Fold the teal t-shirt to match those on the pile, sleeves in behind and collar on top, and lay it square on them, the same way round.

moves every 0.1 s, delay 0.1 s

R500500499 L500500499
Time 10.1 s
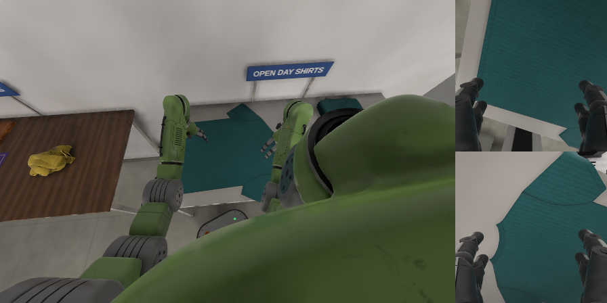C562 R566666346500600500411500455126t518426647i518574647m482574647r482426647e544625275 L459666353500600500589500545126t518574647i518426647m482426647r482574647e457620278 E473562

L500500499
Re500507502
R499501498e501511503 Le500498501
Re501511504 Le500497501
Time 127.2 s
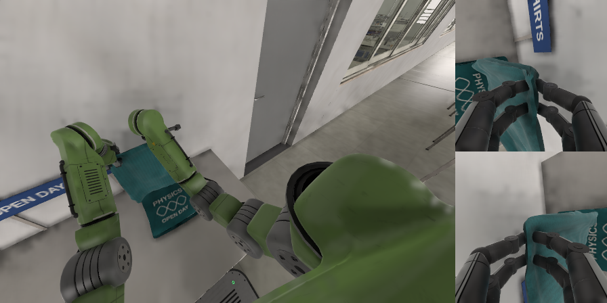C546 R430616386478579558538561431002t517490645i518508643m482509643r482490645e490617311 L388616357467582548466443575002t520510644i518492643m482492644r482511645e436605265 E466546

R485499520 L485500520
R486500520 L485500520
R487500520 L486500520501501500500
R487500519 L487500519
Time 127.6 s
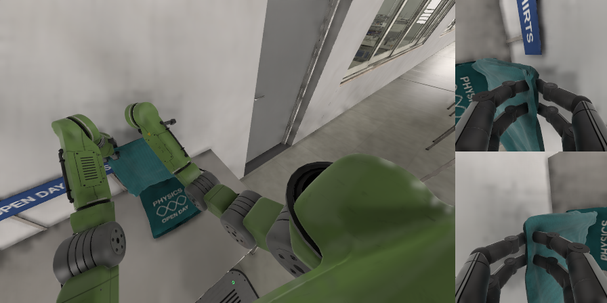C546 R423616395478579558538561431002t517490645i518508643m482509643r482490645e486611316 L381616366468582548466443575002t520510644i518492643m482492644r482511645e432600272 E466546

R488500518 L488500518
R488501517 L489500517
R489501516 L489501516
R491500515 L490501515
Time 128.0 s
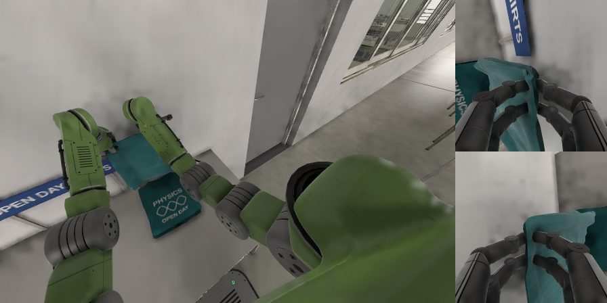C546 R418616403478579558538561431002t517490645i518508643m482509643r482490645e483604320 L375616375468582548466443575002t520510644i518492643m482492644r482511645e428593278 E466546

R492501513 L492500513
R493501511 L494500511
R495501509 L495501509
R497500507 L496501507
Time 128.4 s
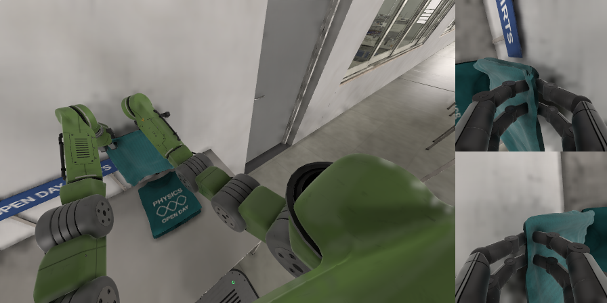C546 R414617409478579558538561431002t517490645i518508643m482509643r482490645e481596323 L371617381468582548466443575002t520510644i518492643m482492644r482511645e425587282 E466546

R498500505 L497500504
R499499503 L498500502
R500500500
hold
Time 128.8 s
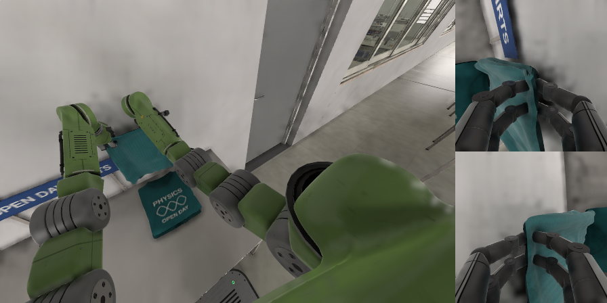C546 R412617412478579558538562431002t517490645i518508643m482509643r482490645e480592325 L370617383468582548466443574002t520510644i518492643m482492644r482511645e424584285 E466546

hold
hold
hold
hold
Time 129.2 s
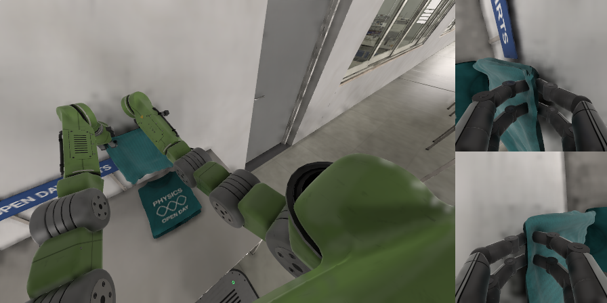C546 R412617412478578558538562431002t517490645i518508643m482509643r482490645e480592325 L370617383468581548466442574002t520510644i518492643m482492644r482511645e424584285 E466546

R503500499 L502500498
R503500498
R503500498
hold
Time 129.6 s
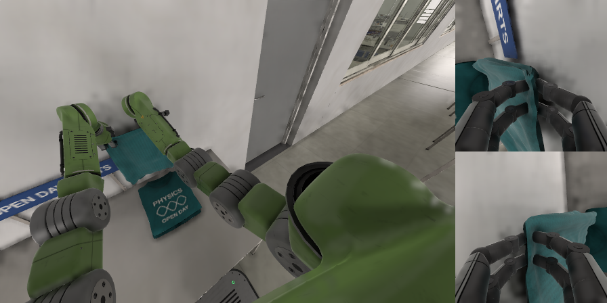C546 R412617412478578558538562431002t517490645i518508643m482509643r482490645e481593325 L370617383468581548466442574002t520510644i518492643m482492644r482511645e424584285 E466546

L502500498
hold
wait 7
R502505499 L502504498
R502509499 L502509498
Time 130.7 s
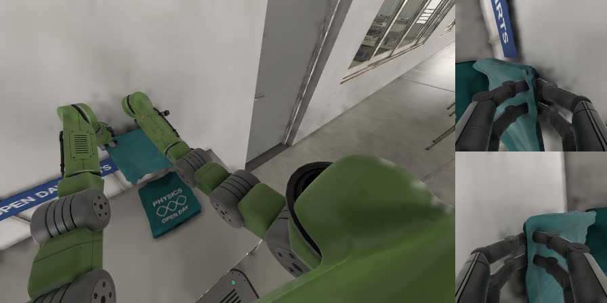C546 R412617412478578558538562431002t517490645i518508643m482509643r482490645e481593325 L370617383468581548466442574002t520510644i518492643m482492644r482511645e424584285 E466546

R503512499 L503512498
R503512499 L503512499500500501500
R503512498 L503512498
R503512498 L502512498
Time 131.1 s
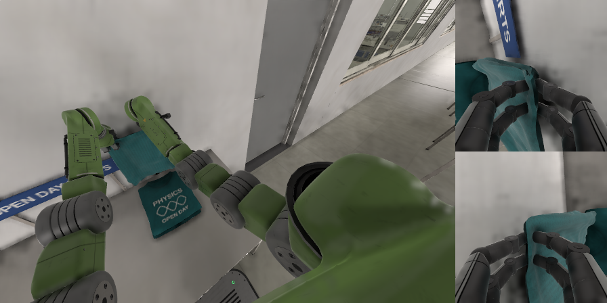C546 R413622412478579558538562431002t517490645i518508643m482509643r482490645e481595325 L371621384467581548466442574002t520510644i518492643m482492644r482511645e425587284 E466546

R503512498 L502512497
R503512498 L502513497
R502512497 L502513497
R502513497 L503512497
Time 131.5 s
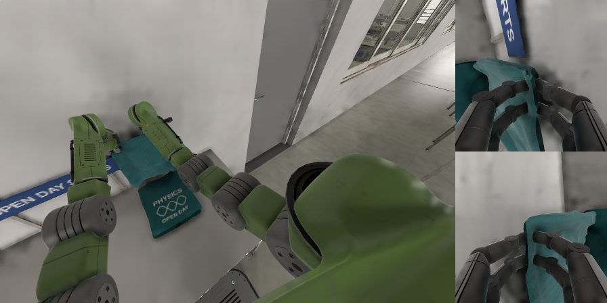C546 R413627412478578558538562431002t517490645i518508643m482509643r482490645e482598324 L371627383467581548466442574002t520510644i518492643m482492644r482511645e425590284 E466546

R503513497 L503512497
R504513497 L503513496
R504513495 L503513495
R504513494 L504513494
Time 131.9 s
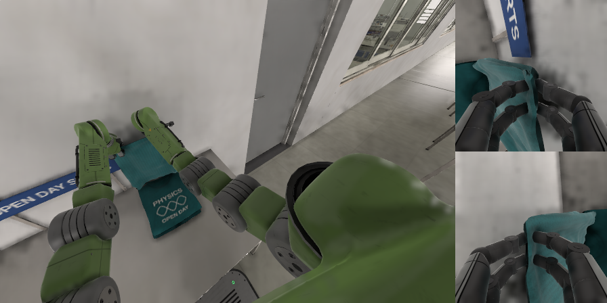C546 R414632411478578558538562431002t517490645i518508643m482509643r482490645e483601323 L372632383467581548466442574002t520510644i518492643m482492644r482511645e426593283 E466546

R505513492 L505513492
R507513491 L506513491
R507512490 L507512490
R507512490 L507512489
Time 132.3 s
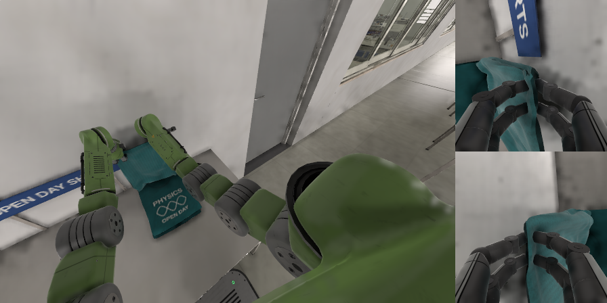C546 R416638409478578558538562431002t517490645i518508643m482509643r482490645e485607321 L373638380467581548466442574002t520510644i518492643m482492644r482511645e427599280 E466546

R508511489 L508512488
R509511488 L508511488
R510510486500501501500 L510510486
R512509485 L511509484
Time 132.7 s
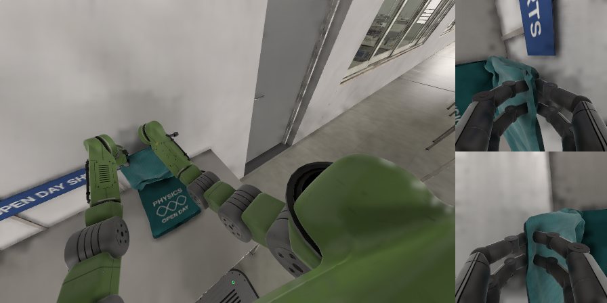C546 R418643405478578558538562431002t517490645i518508643m482509643r482490645e488614317 L376643376467581548466442574002t520510644i518492643m482492644r482511645e429606276 E466546

R513509483 L512509483
R513509482 L513509482
R512510482501500500500 L513510482
R512511482 L513511482501500501500
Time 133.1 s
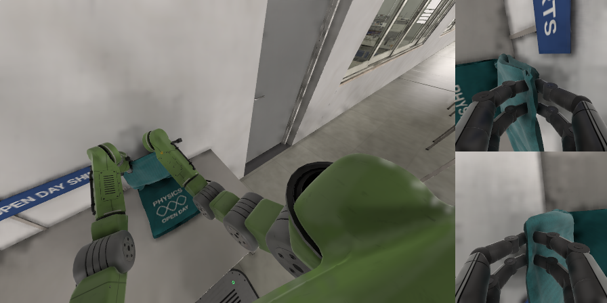C546 R423647398477578558537562431002t517490645i518508643m482509643r482490645e493622312 L381647370467581548466442574002t520510644i518492643m482492644r482511645e433613270 E466546

R513511482 L512512482
R512511483500501501500 L511511483
R508508489 L507507489
hold
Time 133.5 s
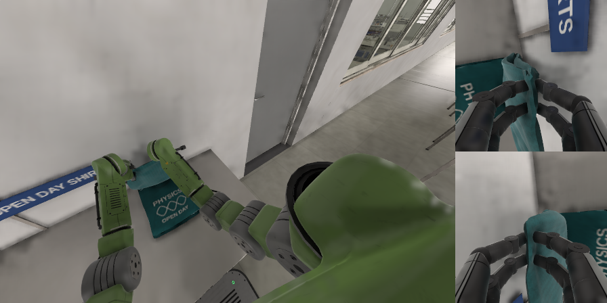C546 R428651391477577559537563432002t517490645i518508643m482509643r482490645e498630306 L385651363466580549467441573002t520510644i518492643m482492644r482511645e437621263 E466546

R501500500500500500500
hold
hold
R501500499
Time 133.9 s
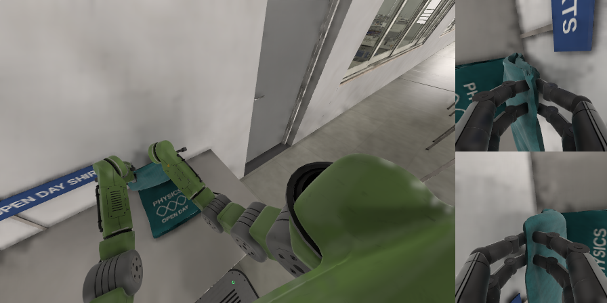C546 R429652390477577559537563432002t517490645i518508643m482509643r482490645e498630306 L386652362466580549467441574002t520510644i518492643m482492644r482511645e437621262 E466546

R500500499
hold
hold
hold
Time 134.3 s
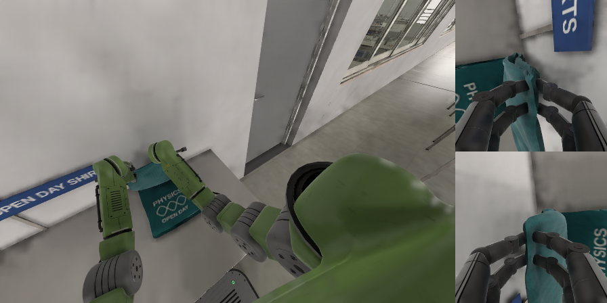C546 R428652390477577559537563432002t517490645i518508643m482509643r482490645e498630306 L386652362466580549467441574002t520510644i518492643m482492644r482511645e437621262 E466546

hold
L501500499
hold
R502500498 L502500498
R506505492 L506505492
R510511486501500501500 L510511485501501500500
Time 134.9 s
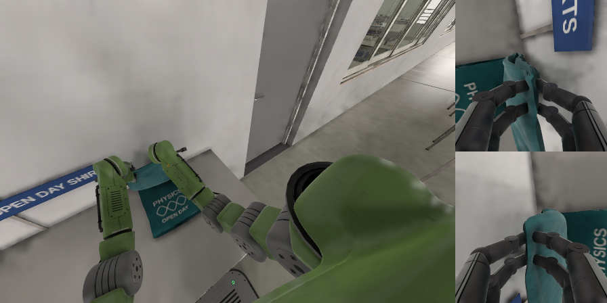C546 R429652390477577559537563432002t517490645i518508643m482509643r482490645e498630306 L386652361466580549467441574002t520510644i518492643m482492644r482511645e438621262 E466546

R513514482 L512514482
R513514481 L513515481501500501500
R513516481501501501500 L513516481501500501500
R513517482 L513516482
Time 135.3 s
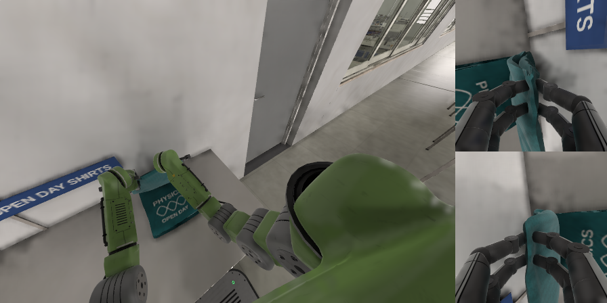C546 R433658383476576560536564433002t517490645i518508643m482509643r482490645e504636300 L391658354466579550467440573002t520510644i518492643m482492644r482511645e441627255 E466546

R513517482 L513516482501500501500e510509482
R512517483501500500500 L512517482e510509481
R512517482501500501500 L512518482e509509481
R512517482 L512517482501501501500i500538473e509510482
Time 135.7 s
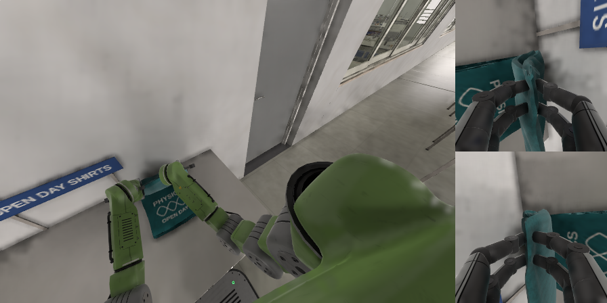C546 R439665376476575561536565434002t517490645i518508643m482508643r482490645e511642293 L396665347465578551468439572002t520510644i518492643m482492644r482511645e446633245 E466546

R512516483501500501500 L512516483e509508480
R512517483 L512517483501500501500
R512518483501501501500 L512518483
R512519483501501501500 L512518483501500501500
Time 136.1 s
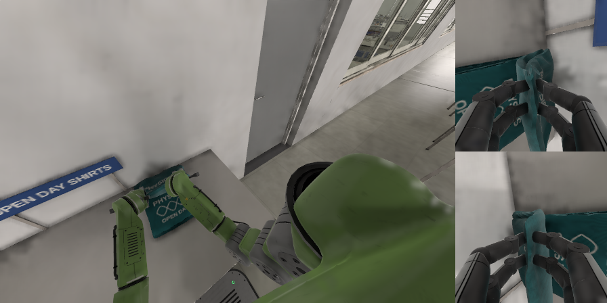C546 R443672369475574562535567434002t517490645i518508643m482508643r482490645e518646287 L401672340464577552469437571002t520510644i518492643m482492644r482511645e450636237 E466546

R512518484501500501500 L511518484
R511517484501500501500 L511518484501501500500
R511517485502500501500 L511518485501501501500
R510518485 L511517485502500501500
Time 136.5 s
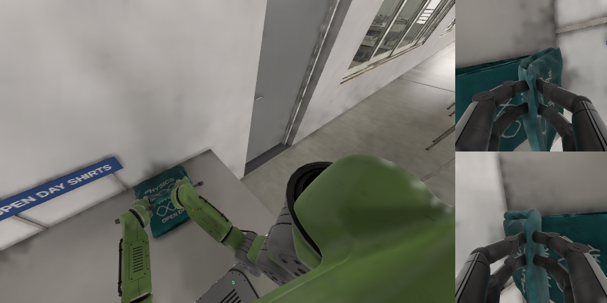C546 R448679362474573563534568435002t517490645i518508643m482508643r482490645e526649280 L406679333464576554469436570002t520510644i518492643m482492644r482511645e453640228 E466546

R510517486501500501500 L510517486
R509516487 L509516487
R509517487501501501500 L509516487501501501500
R509516488 L509517487
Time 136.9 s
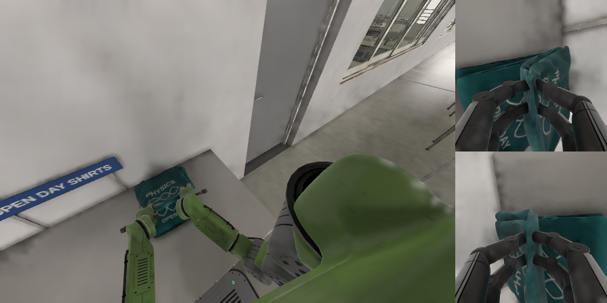C546 R451686357473572564534570437002t517490645i518508643m482508643r482490645e532650276 L409686328463575555470435569002t520510644i518492643m482492644r482511645e456642221 E466546

R508515488501500501500 L508515489501500501500
R508515489 L508515489
R507516490 L507515489
R507515490501500501500 L507515490501500500500
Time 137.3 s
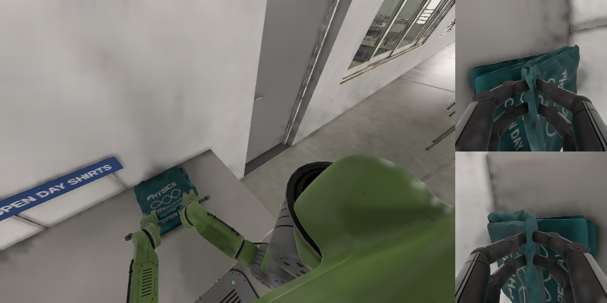C546 R455693352473571565533571437002t517490645i518508643m482508643r482490645e538651272 L413693324462574555470433569002t520510644i518492643m482492644r482511645e458643215 E466546

R507514490 L507515490
R507514491 L506513491501501501500
R506514492 L506513491
R506514491 L506513491
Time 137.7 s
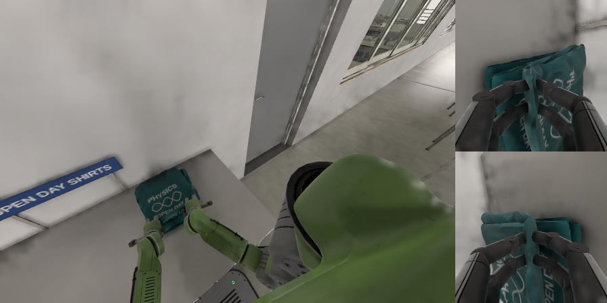C546 R457699349472570566533571438002t517490645i518508643m482508643r482490645e542651270 L415699320462573556471432568002t520510644i518492643m482492644r482511645e459644211 E466546

R505512492501500501500 L506513492
R505511493 L505513493501500500500
R504508495 L503508495
L502504497
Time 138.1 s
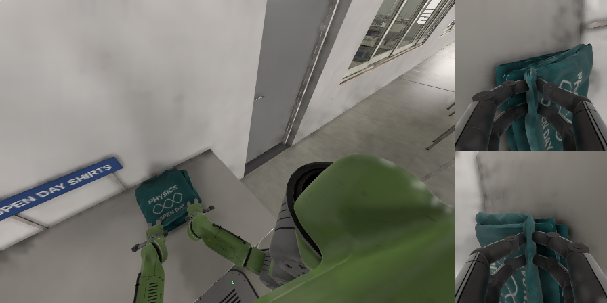C546 R459703346471569566533572439002t517490645i518508643m482508643r482490645e544651269 L417703317462572557471432567002t520510645i518492643m482492644r482511645e459644208 E466546

hold
hold
L501503498
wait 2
R502503499500501500500 L502504497499500501500
R502504498 L502506496
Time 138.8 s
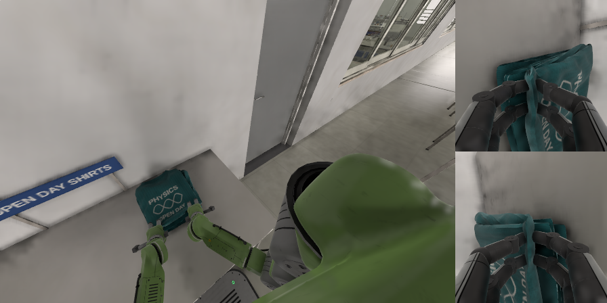C546 R459704346471569566532572439002t517490645i518508643m482508643r482490645e545651269 L417703317461572558471431567002t520510645i518492643m482492644r482511645e459644208 E466546

R503505497501501501500 L502507495
R503505497t502528483i500464475m500464475r500539473 L502507495500500500500t499471482m500539471
Rt502522488i500471483m500471483r500532481 L502506497t499478488i500530483m500531481r500466479
R501503500t502519491i500475487m500475487r500528485 L501504499t499494497i500509497m500510496r500487494
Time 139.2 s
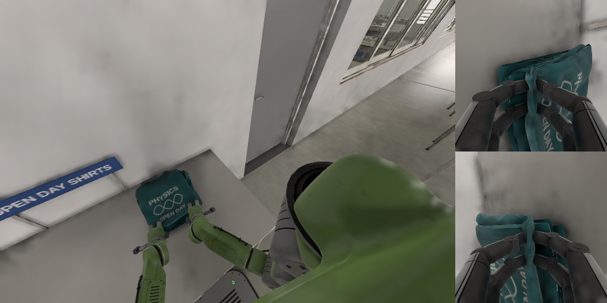C546 R460704345471568567531573439002t517490645i518508643m482508643r482489645e546651269 L417704316460571558472430566002t520510645i518492643m482492644r482511645e459644207 E466546

R500502501t501514494i500482492m500482492r500521490 L499503500t499505502i500494503m500494502r500503501
R499501502t501503498i500497499m500496499r500506497 L499502501t499507502i500491503m500491502r500506501
R499500502t501493501i500510503m500509503r500493501 Lt499509501i500487503m500487502r500508501
R499499502t501495501i500509503m500508502r500494501 L499501502t499506501i500491502r500505501
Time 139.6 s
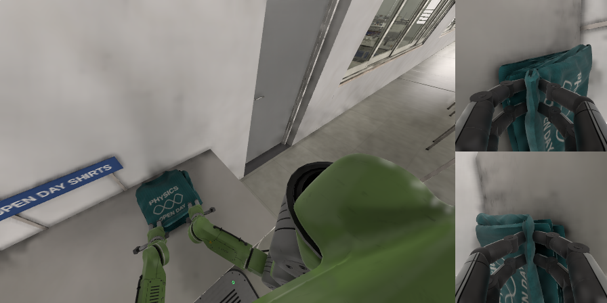C546 R460704345472568567531573439006t518487646i518509644m482510645r482488646e546651269 L417704317461571558471431566015t519516647i518485646m482489645r482516646e459644207 E466546

R499499502t501490501i500514502m500514502r500489501 L499501501t500506500i500491501m500483502r500508500
R499499501t500496501i500506501m500510502r500495501 L499501501t500502500r500503500
R499499501t500493500i500508500m500515501r500493500 L499501501t500504500i500490500m500481502r500505500
R499500501t500498500i500504500m500511501r500498500 L500501500t500502500r500501500
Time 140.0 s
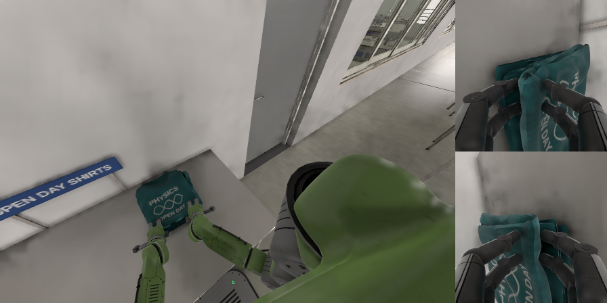C546 R459703346472568567531573439026t519479647i518520647m482519646r482479647e545651269 L417703317461571558472431566029t518522647i518478647m482481645r482523647e459644208 E466546

R499500501t500494500i500507500m500517501r500493500 L500501500t500505500i500489500m500480502r500505500
R500500500m500516501r500495500 L500502500i500491500m500481502
R500500501 L500502500m500481502
Rm500513501
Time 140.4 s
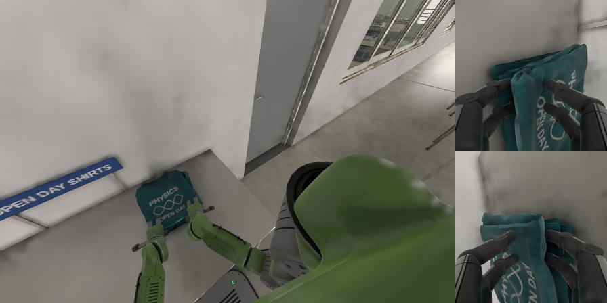C546 R459702347471568567531573439038t519473647i518527647m482527646r482473647e544651269 L417702318461571558472431566042t518527647i518469646m482473645r482527647e459644208 E466546

R503502497 L503504496i500498500m500484502
R506502493 L506504492i500499500
R509502489 L508504488i500501500m500485502
R510502487 L509504486i500503500
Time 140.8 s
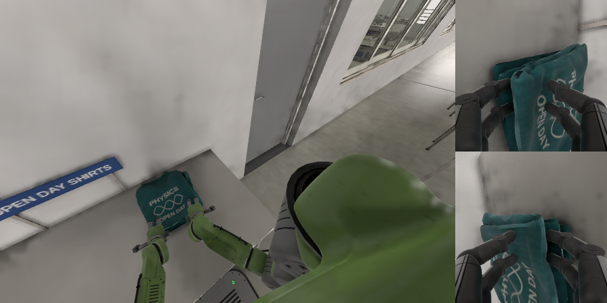C546 R460702345471568567531573439040t519472647i518528647m482530646r482472647e546651268 L418702317461571558471431566045t518528647i518467646m482470646r482528647e459644207 E466546

R510502487m500508501 L510503486i500504500m500488502
R509500488m500502501 L509501488i500504500m500499501
R509499489m500493500 L509498489m500511499
R508497490m500491500 L508497489m500513499
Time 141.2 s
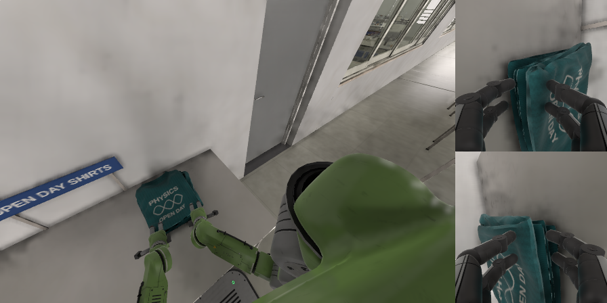C546 R464702340472568567531573439040t519472647i518528647m482538647r482472647e551650266 L422702311461572558472431567041t518528647i518471646m482460648r482528647e460643202 E466546

R508493491m500492499 L507493491
R506489492 L506490492
R505490493 L505489494
R503491495 L504491495
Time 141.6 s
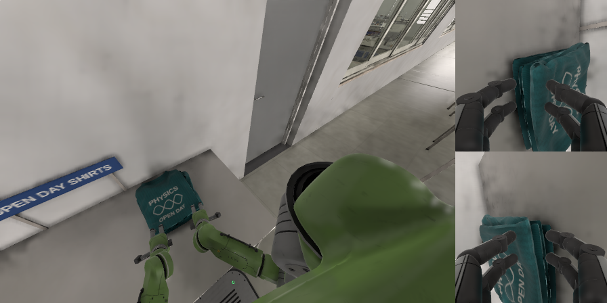C546 R467698336471568567531573439040t519472647i518528647m482529647r482472647e555649265 L425699307461572557471431567040t518528647i518472646m482471647r482528647e460642197 E466546

R502495497 L503494498
R501499499 L501499499
hold
hold
hold
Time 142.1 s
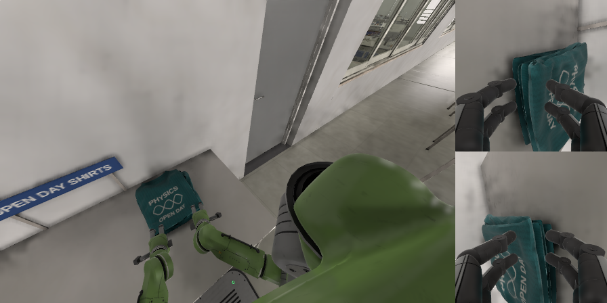C546 R468696335472568567531573439040t519472647i518528647m482529646r482472647e557648265 L426697307461572557472431567040t518528647i518472646m482471647r482528647e460641195 E466546

hold
R500501500 L500501500
R500502500 L499502501
hold
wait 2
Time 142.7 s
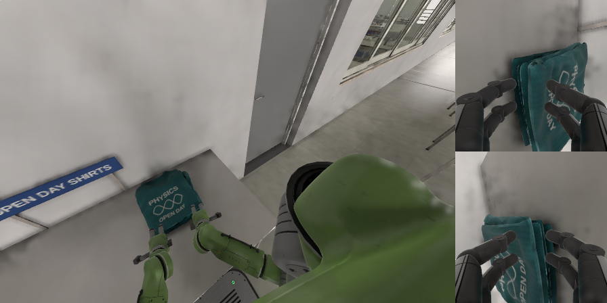C546 R468696336472568567531573439040t519472647i518528647m482529646r482472647e557648265 L425697307461572558472431567040t518528647i518472646m482471647r482528647e460641196 E466546

R499495506500499500500 L495495502501499500500
R499489513 L490489504502498500500
R499486518500499501500 L486485506502497500500
R498485520 L484484508502496499500
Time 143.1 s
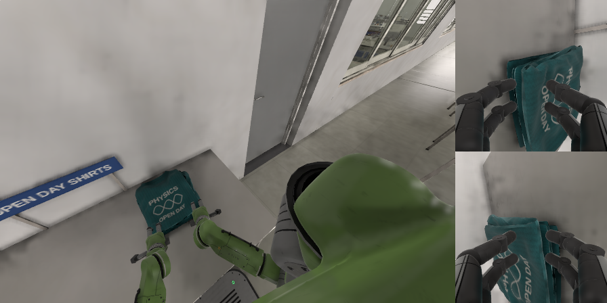C546 R467693339471568567532573439040t519472647i518528647m482529646r482472647e556649264 L422694308460571558470430565040t518528647i518472646m482471647r482528647e460641196 E466546

R497484523500499501500 L482484509502496499500
R497483525500498501500 L480483510503495499500
R496482527 L478483512503495499500
R495484529501498501500 L476484513503495499500
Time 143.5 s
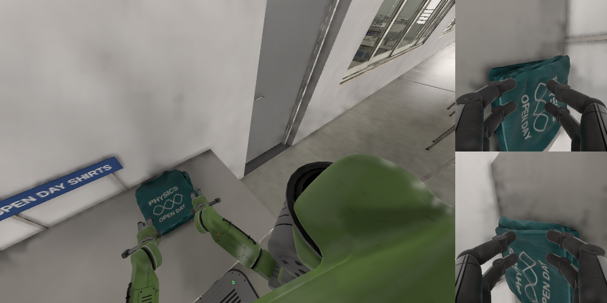C546 R466686349468568566532573440040t519472647i518528647m482529646r482472647e550649264 L414686312457569558465428560040t518528647i518472646m482471647r482528647e461641201 E466546

R494487532 L475486515503494499500
R494489533500498501500 L474489516503494499500
R492493534 L473493517503495500500
R492497535500500501500 L472497518502496500500
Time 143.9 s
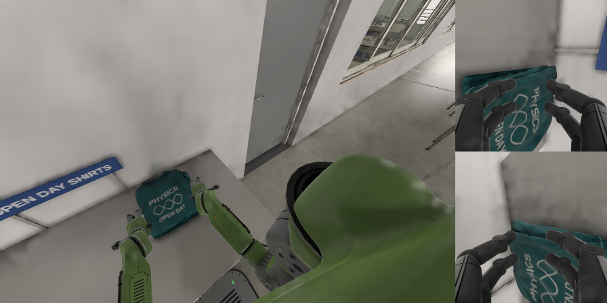C546 R463680363465568565533574441040t519472647i518528647m482529646r482472647e542650269 L403680319454568557459426554040t518528647i518472646m482471647r482528647e459642210 E466546

R491499535 L472500520501497500500
R490500535501502500500 L471500521
R489501535 L472501520500498500500
R490501535500502500500 L472501520
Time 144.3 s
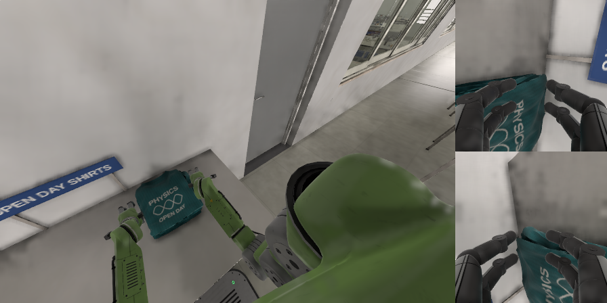C546 R459680379466567566532574441040t519472647i518528647m482529646r482472647e532650279 L390680328452567557457426551040t518528647i518472646m482471647r482528647e455642221 E466546

R490502534 L473501521
R489502533500502500500 L473502521500499500500
R489503531 L475503521500498500500
R490503529 L477503519
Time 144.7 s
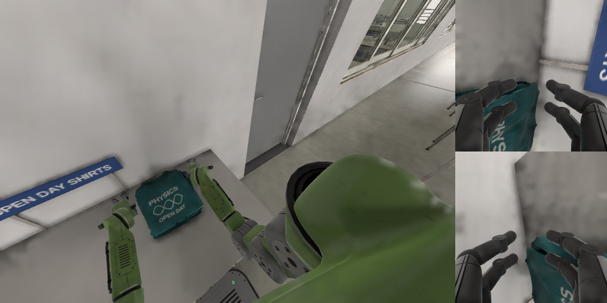C546 R454681394468567566530574440040t519472647i518528647m482529646r482472647e523647290 L378681337451567555456426551040t518528647i518472646m482471647r482528647e448641233 E466546

R490503526500501501500 L479502518
R491503524501502501500 L481503516501499500500
R492503521 L483503514
R493503517500501500500 L486503512
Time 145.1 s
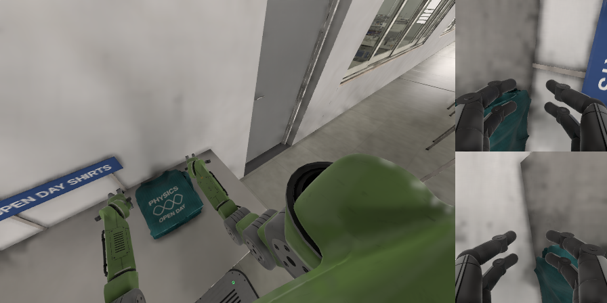C546 R450682405469567567529574440040t519472647i518528647m482529646r482472647e517642300 L369682345450567555455426550040t518528647i518472646m482471647r482528647e441638243 E466546

R496502510 L492502507
L498501502
hold
hold
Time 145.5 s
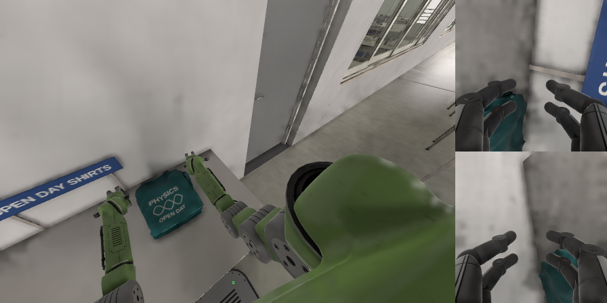C546 R448683409469567567528574439040t519472647i518528647m482529646r482472647e514640304 L366683348450567555455426549040t518528647i518472646m482471647r482528647e438636247 E466546

hold
hold
R499505502 L499504501
R498509504 L497507502
